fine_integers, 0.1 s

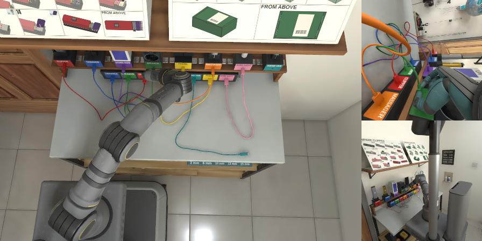R 601 -184 130, 62 7 -78, 3 99 11, 3, tips 14 27 91, 15 48 93, 6 38 52. Base. Camera 95 -307 1145, 29 1 -96, 2 -100 0
60073,-18375,12975,804,24739,1221,346,1367,2699,9055,1512,4811,9255,573,3798,5218,0,0,0

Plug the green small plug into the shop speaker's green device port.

60475,-18427,13053,828,24781,1289,3,1483,3541,8661,1652,3932,8758,575,3800,5210,-9,-2,-1
